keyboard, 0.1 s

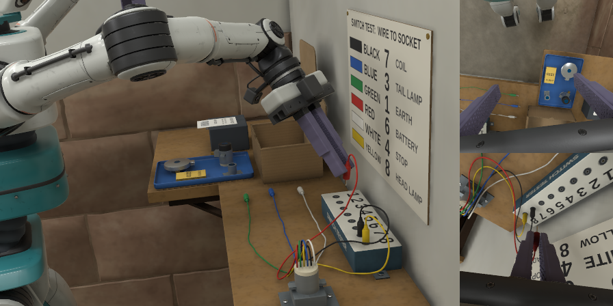R 157 345 876, 44 82 -37, 71 -6 70, 11. L -214 156 1207, 0 100 0, -34 0 94, 128. Camera 507, -3 33 94, 100 10 0

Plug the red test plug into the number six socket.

R> d3 f19 w1 k3 q1 l1 x10
